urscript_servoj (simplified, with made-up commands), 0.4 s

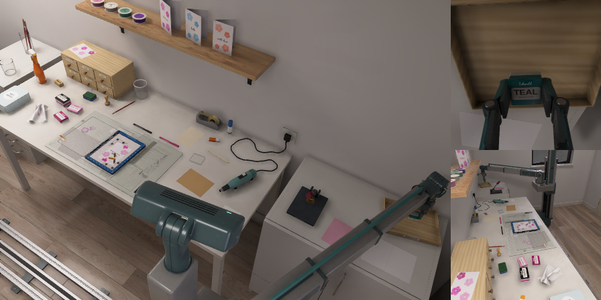R joints 22 95 266 267 0 -95 -39, 966 -370 882, 0 0 -100, 29 -96 0, 39. Torso joints 528. Base. Camera -397 -142 2303, 60 35 -72, 55 -83 6
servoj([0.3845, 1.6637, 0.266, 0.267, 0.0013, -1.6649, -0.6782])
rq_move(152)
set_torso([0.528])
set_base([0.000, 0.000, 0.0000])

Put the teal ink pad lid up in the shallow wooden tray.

servoj([0.3835, 1.6051, 0.271, 0.272, 0.0015, -1.6009, -0.6799])
rq_move(255)
